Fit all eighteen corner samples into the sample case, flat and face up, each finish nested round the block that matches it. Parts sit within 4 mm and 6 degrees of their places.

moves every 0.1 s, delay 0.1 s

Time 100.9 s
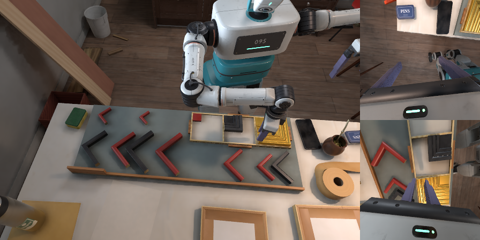C558 R584726366500600501550499587030e512671383 L675695427500600500401500483128e711662483

R516500481499550500500
R516499481499550500500
R515500481499550500500
R515500481499550499500
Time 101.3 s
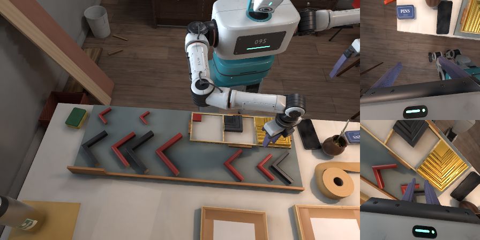C558 R591726358499600501596500528030e522670383 L675695427500600500401500483128e711662483

R516501481499550499500
R516502481499549500500
R514505482499545500500
R512508485499539500500
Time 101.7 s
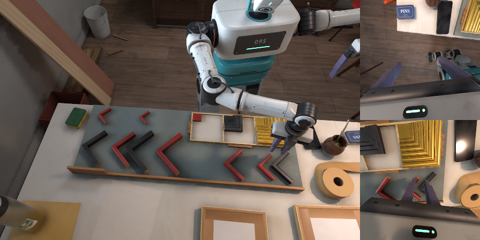C558 R597726350500600500589500455030e533669384 L675695427500600500401500483128e711662483

R508510489500529500500
R505509493500518500500
R503506497499508500500
R501502499
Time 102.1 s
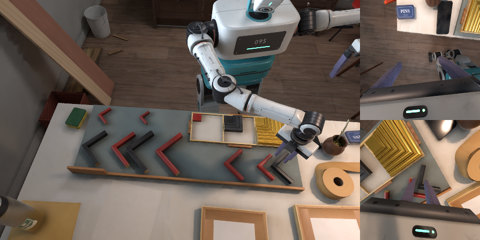C558 R601730345500600501565501424030e538670386 L675695427500600500401500483128e711662483

hold
hold
hold
R500510500
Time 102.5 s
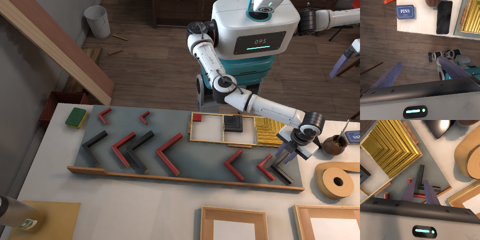C558 R601731345500600500565500424030e538670386 L675695427500600500401500483128e711662483

R500520500
R500518500
R500510500500500499500
R500504500
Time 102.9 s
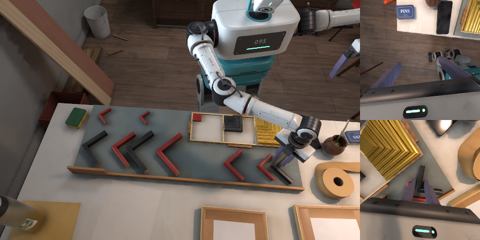C558 R601737345500600500565500424030e537674386 L675695427500600500401500483128e711662483

hold
hold
R500500500500500500482
hold
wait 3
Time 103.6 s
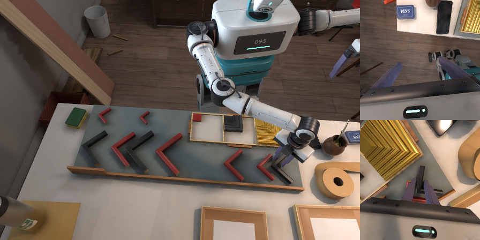C558 R601737345501600500565500424015e537674385 L675695427500600500401500483128e711662483

hold
hold
R500500500500500500495
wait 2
R500488500
R499476501500499500500
R496470503500493500500
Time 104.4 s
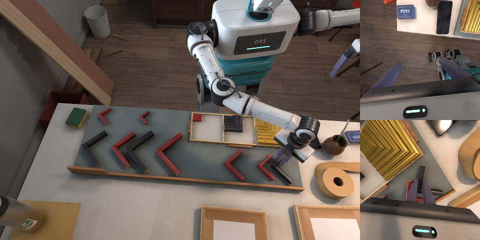C558 R601734345501600500565499424015e537672385 L675695426500600500401500483128e711662483

R491472507500485501500
R485479512500474500500
R479488517501464500500
R474495521501457500500
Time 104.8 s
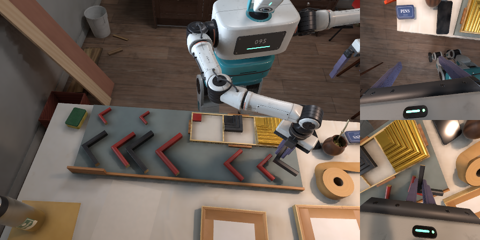C558 R596724349501600499585499448015e527668383 L675695427500600500401500483128e711662483

R473499523500452501500
R472501523500450501500
R472501523501451501500
R472501523501451500500
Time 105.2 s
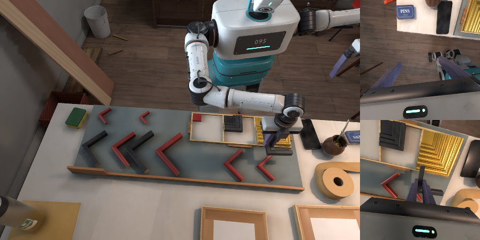C558 R584723359500600499598500518015e511669383 L675695427500600500401500483128e711662483

R472501524501450500500
R471501524501450501500
R472502523501452501500
R475506521501456501500
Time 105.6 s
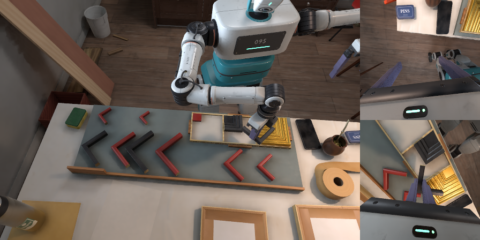C558 R571723369501600499559500580015e497671385 L675695427500600500401500483128e711662483

R478509518501461501500
R484510513501472501500
R491509508501483500500
R496506504500492500500
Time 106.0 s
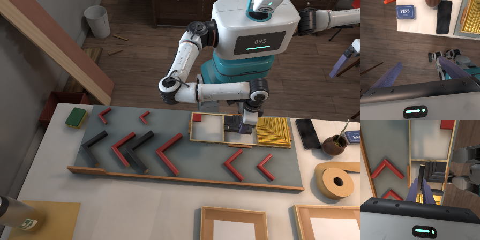C558 R563727376500600500513500599015e489674387 L675695427500600500401500483128e711662483

hold
hold
hold
hold
R500508500501499500500
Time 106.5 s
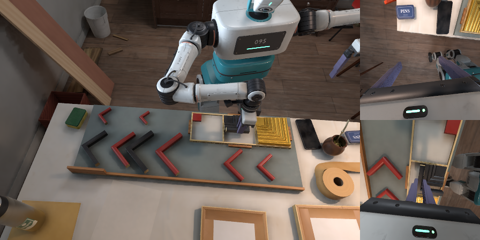C558 R562728377500600500508500600015e488674387 L675695427500600500401500483128e711662483

R500515501
R499516501500500501500
R499513502
R498508503
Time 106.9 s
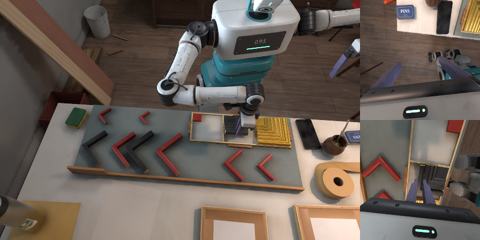C558 R562734377499600500508500600015e488677388 L675695427500600500401500483128e711662483

R497503504
R497500503
hold
R499500501
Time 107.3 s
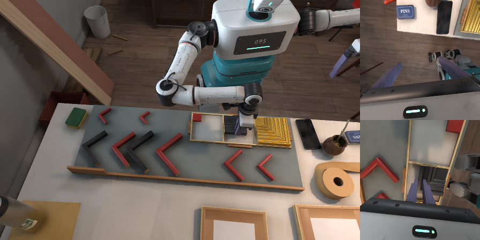C558 R561735378500600500508500600015e487677388 L675695427500600500401500483128e711662483

hold
R499500501501500500513
hold
hold
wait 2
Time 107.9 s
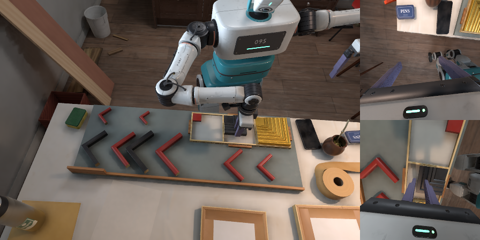C558 R561735378500600501508499600028e487678388 L675695427500600500401500483128e711662483

hold
R500493500500500500504
R499485500
R492481499499504500500
R481482499500508500500
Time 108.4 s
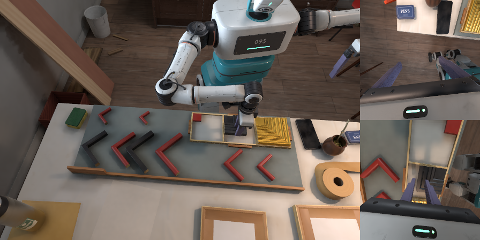C558 R560731378500600501508499600032e486675388 L675695427500600500401500483128e711662483

R466487498500514500500
R453493497500521500500
R444497497500525500500
R438499497501526500500e452496537
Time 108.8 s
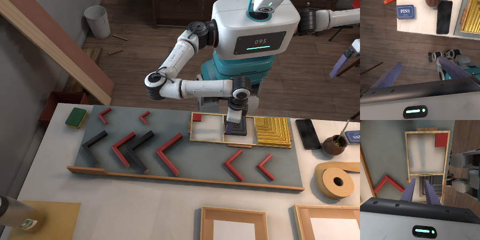C558 R543726377500600500533500594032e469674398 L675695427500600500401500483128e711662483

R437500497501527501500
R437500497500527501500
R437500497500527501500
R437500497500527501500
